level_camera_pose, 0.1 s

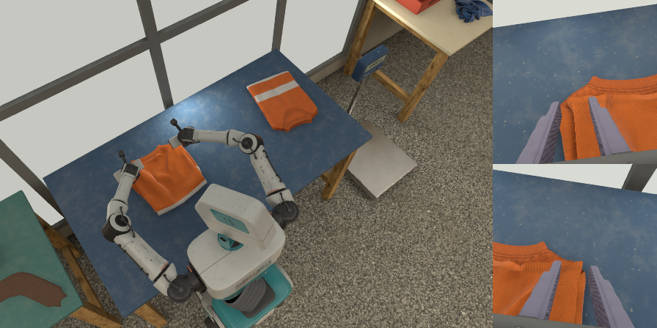R -314 1619 1045, -39 82 42, 77 4 64, 41. L -526 1619 873, -31 82 48, 81 -4 59, 41. Base. Camera 1684, 2 87 49, 100 -3 0
R422905511461582542577504564041 L369905468469582548581496559041 B500500500

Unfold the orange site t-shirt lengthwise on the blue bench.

R419908512464582544578501562041 L369908470466582547580498560041
